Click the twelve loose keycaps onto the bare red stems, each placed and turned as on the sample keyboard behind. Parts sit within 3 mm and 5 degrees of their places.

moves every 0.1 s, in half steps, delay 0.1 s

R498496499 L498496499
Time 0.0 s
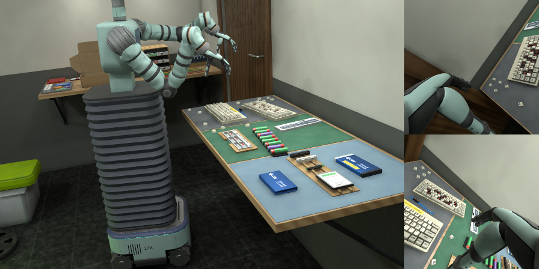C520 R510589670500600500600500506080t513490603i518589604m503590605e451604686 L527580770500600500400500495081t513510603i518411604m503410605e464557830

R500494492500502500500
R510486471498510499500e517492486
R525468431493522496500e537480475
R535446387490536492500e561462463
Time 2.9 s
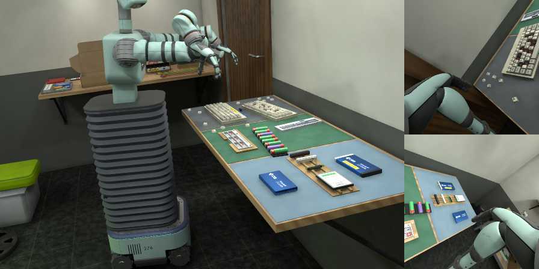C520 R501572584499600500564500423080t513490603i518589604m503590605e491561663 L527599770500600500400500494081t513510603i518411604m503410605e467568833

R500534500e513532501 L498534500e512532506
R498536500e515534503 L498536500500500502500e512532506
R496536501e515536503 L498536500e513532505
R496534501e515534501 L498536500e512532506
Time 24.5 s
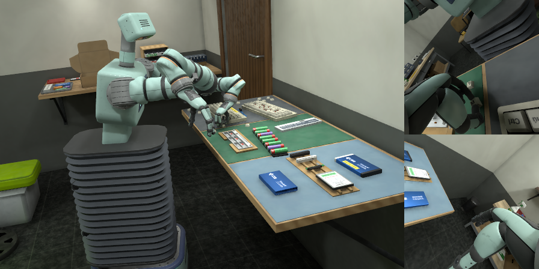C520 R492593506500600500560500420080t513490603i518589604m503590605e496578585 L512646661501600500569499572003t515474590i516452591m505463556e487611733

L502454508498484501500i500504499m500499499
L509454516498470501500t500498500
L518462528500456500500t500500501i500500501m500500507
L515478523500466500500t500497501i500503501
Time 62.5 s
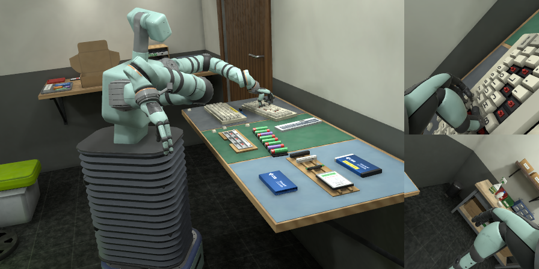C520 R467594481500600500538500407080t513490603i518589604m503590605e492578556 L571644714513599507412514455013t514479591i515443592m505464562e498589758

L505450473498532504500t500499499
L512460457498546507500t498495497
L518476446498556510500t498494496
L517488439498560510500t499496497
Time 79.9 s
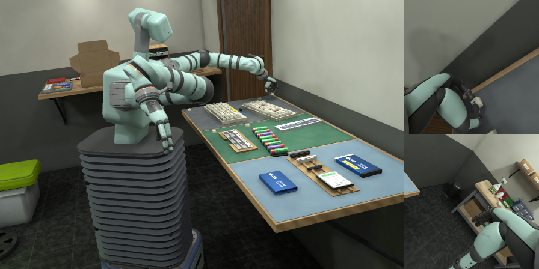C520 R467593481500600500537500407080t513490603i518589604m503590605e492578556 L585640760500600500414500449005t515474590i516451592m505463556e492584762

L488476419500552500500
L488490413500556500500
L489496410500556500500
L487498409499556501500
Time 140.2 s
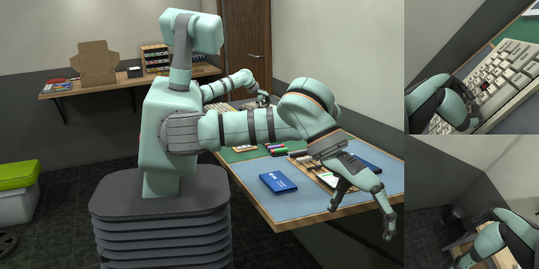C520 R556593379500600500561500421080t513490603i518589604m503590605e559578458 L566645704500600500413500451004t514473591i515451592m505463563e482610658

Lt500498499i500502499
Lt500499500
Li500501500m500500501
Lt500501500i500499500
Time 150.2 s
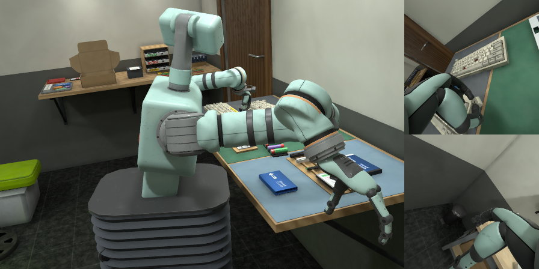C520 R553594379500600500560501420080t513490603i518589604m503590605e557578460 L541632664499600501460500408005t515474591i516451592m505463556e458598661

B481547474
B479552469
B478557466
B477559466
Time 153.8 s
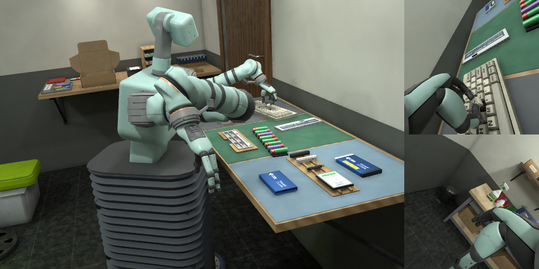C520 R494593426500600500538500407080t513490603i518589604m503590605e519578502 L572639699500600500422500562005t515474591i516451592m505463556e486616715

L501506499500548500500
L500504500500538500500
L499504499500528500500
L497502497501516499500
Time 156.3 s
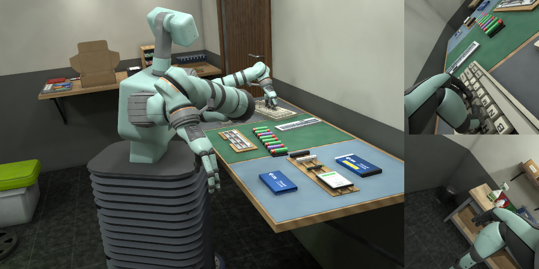C520 R494593426500600500538500407080t513490603i518589604m503590605e519578502 L574645699500600500454500589008t515476591i515446592m505463559e495615713

L497498500500498500500
Li500505500
Lt500503500i500501500
Lt500501499i500502499m500500499
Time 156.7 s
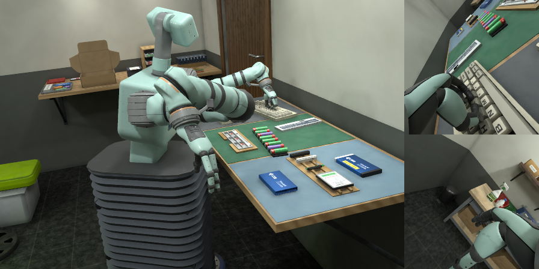C520 R494593426500600500538500407080t513490603i518589604m503590605e519578502 L573645699500600500451500587003t515472591i515450592m505464562e494616713

Lm500500498
Lt500498499i500502499
hold
Lt500499500i500500499
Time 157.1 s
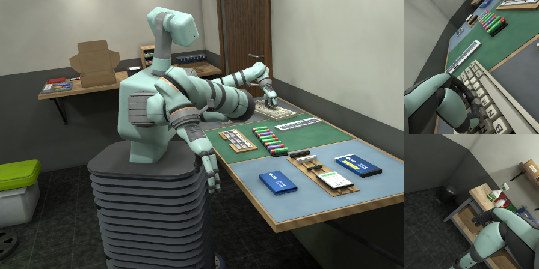C520 R494593426500600500538500407080t513490603i518589604m503590605e519578502 L573645699500600500451500587004t515474590i515451591m505463561e494616713

Lt500501500i500497500m500500501
Lt500502500i499495500m500500502
Lt500503500i499495500
Li499496500
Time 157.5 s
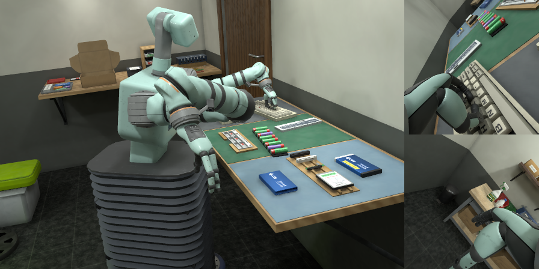C520 R494593426500600500538500407080t513490603i518589604m503590605e519578502 L573645699500600500451500587005t515474590i515449591m506464561e494616713

Li500497500
Li500498501
Li500498501
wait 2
L499488499493500495500t500502500i499497501
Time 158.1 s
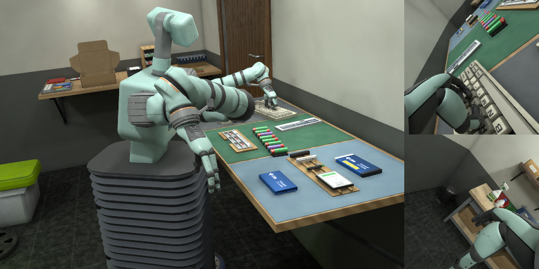C520 R494593426500600500538500407080t513490603i518589604m503590605e519578502 L573645699500600500451500587010t515476590i515445591m506464562e494616713

L499482493485500492500
L504486483481500491500i500499500
L505496476483500491500e504530483
L502500482489500494500i500501499
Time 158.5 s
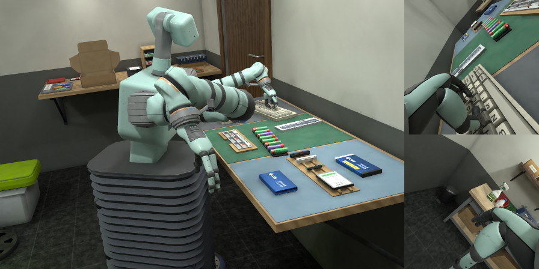C520 R494593426500600500538500407080t513490603i518589604m503590605e519578502 L574643697505599491452510587012t515478590i514442592m506464562e493618712

L500504492
L499514499
L497522500
L497530500t500501501
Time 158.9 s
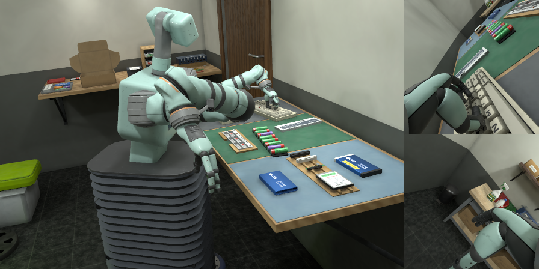C520 R494593426500600500538500407080t513490603i518589604m503590605e519578502 L575644694508599486452516586012t515477589i514443591m506464562e494621710

L499536499
L501536499t501503504
Lt502503504
Lt503503504
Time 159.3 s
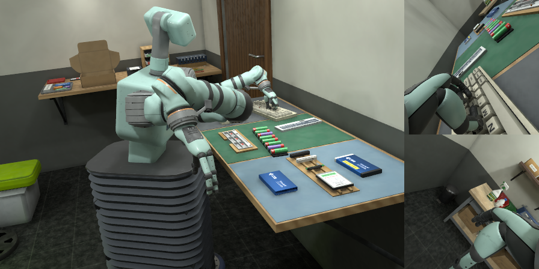C520 R493594425500600500538500407080t513490603i518589604m503590605e519578502 L574645694508599488452514587010t512476588i514443591m506464562e494622710

Lt503504505
L501532501t503504505
L501522501t504505506
L501506501
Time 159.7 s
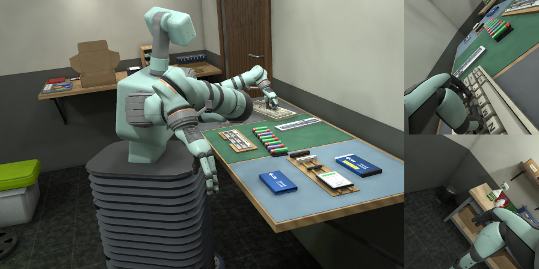C520 R493594425500600500538500407080t513490603i518589604m503590605e519578502 L574645694507599489452514587010t513476588i514443591m506464562e494621710

L500488500t504506506
L499472501496498498500t503506506
L499460511501484499500
L503456521506468503500t499499499
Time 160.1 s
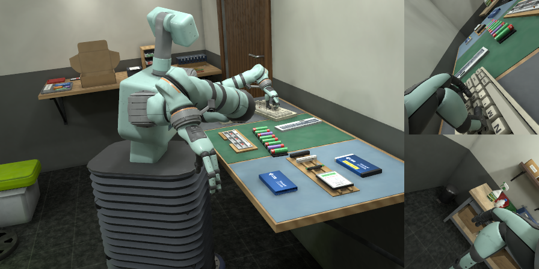C520 R495593426500600500538500407080t513490603i518589604m503590605e519578502 L575643695507599487451515586015t517481593i514443591m506464562e494620711

L507466531508454506500t497497496
L512476540508444506500t497496496e487488509
L515484546507440507500e490492507
L515490549505438509500
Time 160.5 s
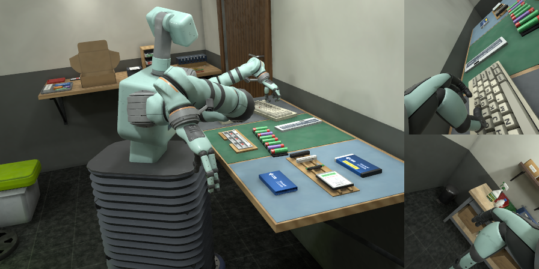C520 R494593426500600500538500407080t513490603i518589604m503590605e519578502 L577636702506600494426508566014t515479591i514443591m506464562e490615714

L515494549505438509500
L513496550504438507500
L512496552504438504500
L510496550501438501500
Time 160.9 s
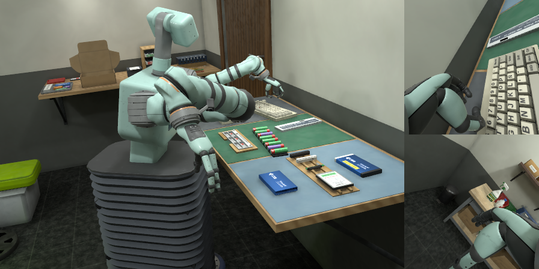C520 R494593426500600500538500407080t513490603i518589604m503590605e519578501 L581635713501600499403501525013t514478590i514443591m506464562e489611716

L509496549501438499500
L507498550501436499500e507488502
L504498553501436501500e513490499
L502498552501438501500e517482501
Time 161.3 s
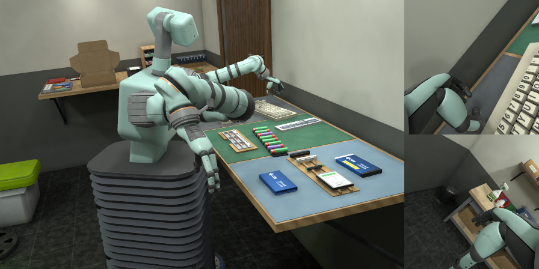C520 R494593426500600500538500407080t513490603i518589604m503590605e519578502 L583635724500600499403500478013t514478590i514443591m506464562e489607717

L499498552503438500500
L496496552501436499500
L490496552500436500500
L485496552501438501500
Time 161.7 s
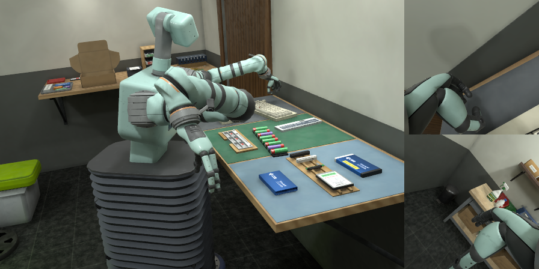C520 R494593426500600500538500407080t513490603i518589604m503590605e519578502 L584635736500600499424500435013t514478590i514443591m506464562e492603718

L479496549503438500500
L475498547503438500500
L472500544501436501500
L470504541500436500500
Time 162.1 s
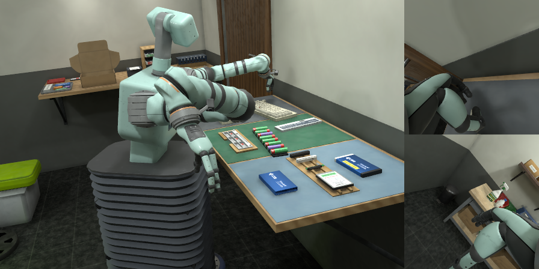C520 R494593426500600500538500407080t513490603i518589604m503590605e519578502 L580635748500600500462500407013t514478590i514443591m506464562e496599717

L471508534500438500500
L475514526501438501500
L482516516501442501500
L487516509500448500500
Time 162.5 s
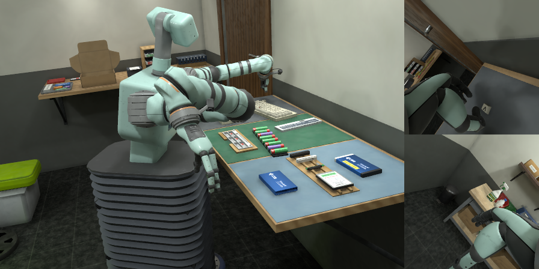C520 R494593426500600500538500407080t513490603i518589604m503590605e519578501 L575638756500600500510500400012t514478590i514443591m506464562e503599714

L491514505500458500500
L494512500503470500500
L496504498503484500500
hold
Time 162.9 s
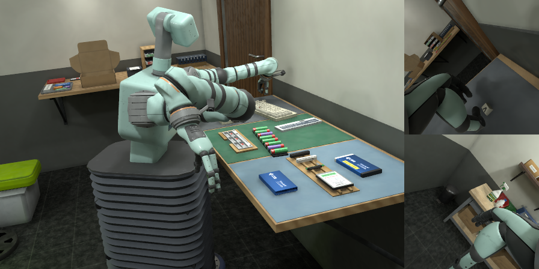C520 R494593426500600500538500407080t513490603i518589604m503590605e519578501 L573641758500600500541500409012t514478590i514443591m506464562e512601710

hold
L497496497
L497498497
L497510500499502499500
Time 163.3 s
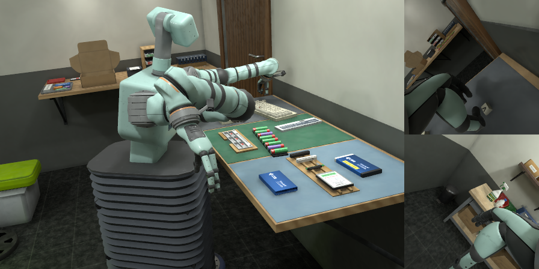C520 R494593426500600500538500407080t513490603i518589604m503590605e519578501 L573642757500600500543501410012t514478590i514443591m506464562e512601709

L497522500499504499500
L496528498
L496528498t500499500i500503500
L496520498t501497500i501505500
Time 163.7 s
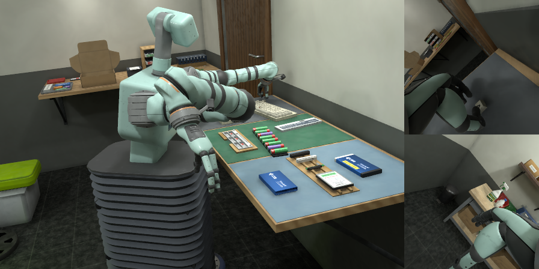C520 R494593426500600500538500407080t513490603i518589604m503590605e519578501 L573648758500600500541500409012t514478590i514443591m506464562e512603709

L497510497t501497500
L499502499t501496500i501505500
Lt500497500i500505500
Li500505500
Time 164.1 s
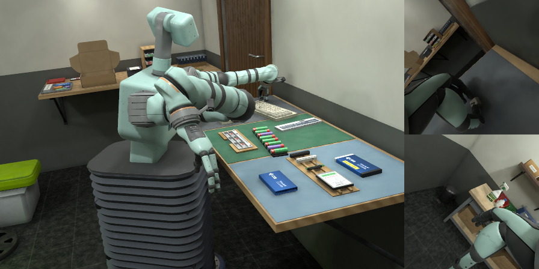C520 R494593426500600500538500407080t513490603i518589604m503590605e519578501 L573650758500600500541500409006t515475591i515449591m506464562e512605709

L496496498t500498500i501505500
Lt500500499i500501499
Lt500498498i501503498m500500498
Li500502498m500500497
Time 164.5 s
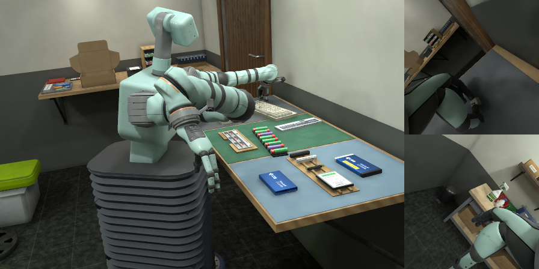C520 R494593426500600500538500407080t513490603i518589604m503590605e519578501 L573650758500600500541500409005t515475591i515451592m506464562e512605709

Lt500496498i500504498
Lm500500497
Lm500500497
L496494498t500496499
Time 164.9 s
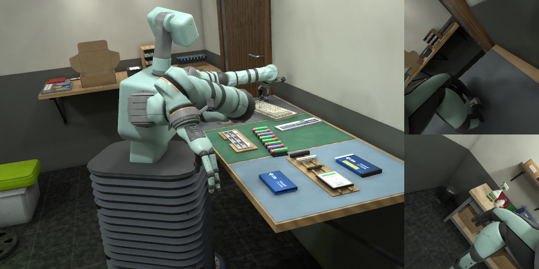C520 R494593426500600500538500407080t513490603i518589604m503590605e519578501 L573650758500600500541500409005t515475590i515451592m506463559e512605709

L496484498
L499472499m500500498
L499462499
L497458497500504500500
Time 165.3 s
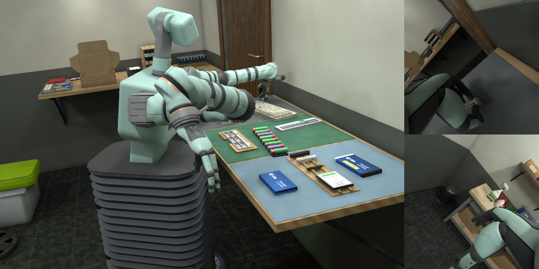C520 R494593426500600500538500407080t513490603i518589604m503590605e519578501 L573647758500600500541500409005t515475591i515451592m506463556e512604709

L495460494500516500500
L493464490500530500500
L492468483500544500500
L490470474500554500500
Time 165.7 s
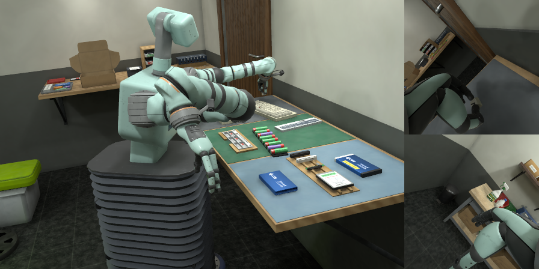C520 R494593426500600500538500407080t513490603i518589604m503590605e519578501 L573639756500600500526500403005t515475591i515451592m506463555e507600712

L489476467500558500500
L489482464499558501500e443506517
L488488463499558501500
L488492463500558500500
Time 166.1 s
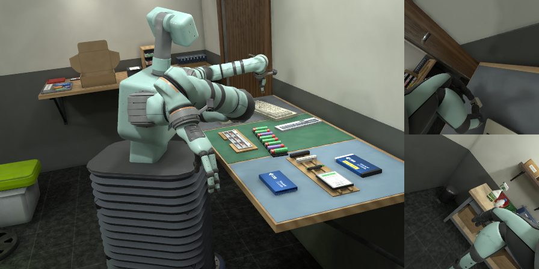C520 R494593426500600500538500407080t513490603i518589604m503590605e519578501 L571635749500600500482500402005t515475591i515451592m506463555e493598718

L488494463499558499500
L489496461499558499500
L489496461500558500500
L488496463499558501500
